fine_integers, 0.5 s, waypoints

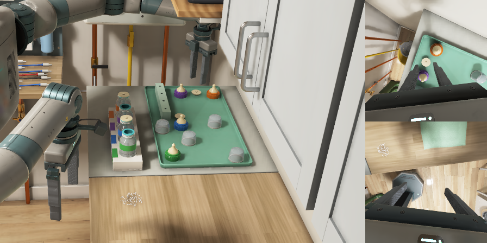R 375 -280 184, 0 0 -100, 0 -100 0, 128. L 612 664 76, 0 0 -100, 72 -70 0, 49. Base. Camera 716 -1343 1052, -6 86 -51, 99 12 8
37482,-28039,18354,-31416,13,35,12800,61156,66396,7554,-28927,-12200,1,4886,0,0,0

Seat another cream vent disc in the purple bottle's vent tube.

37497,-28033,18350,-31411,12,46,12800,61181,66341,2186,-28928,-12199,6,4886,-8,-20,-3
